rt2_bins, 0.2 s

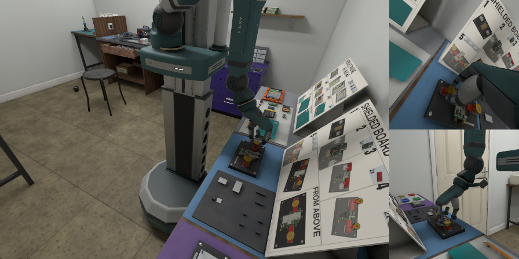R 144 436 48, 1 1 -100, 22 98 1, 9, tips 13 31 124, 17 65 125, 7 45 69. Base. Camera 742 462 483, -73 -35 -58, -46 89 4

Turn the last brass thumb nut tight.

0 128 128 128 128 128 128 232 127 118 130 126 138 130 128 128 128 128 128 128
